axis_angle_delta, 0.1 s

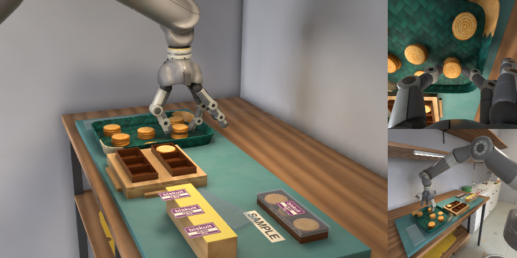R 689 238 56, 0 0 -100, 100 -6 0, 40, tips 0 -34 176, 30 114 166, 0 30 178, -30 110 168. Base. Camera 225 -897 467, 38 86 -33, 91 -40 0

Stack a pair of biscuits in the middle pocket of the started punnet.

position: -1.1 -2.3 2.6; gripper: 2.6; thumb: 0.0 0.3 -0.1; index: 0.0 -0.1 0.0; middle: 0.0 -0.5 -0.1; ring: 0.0 -0.2 0.1
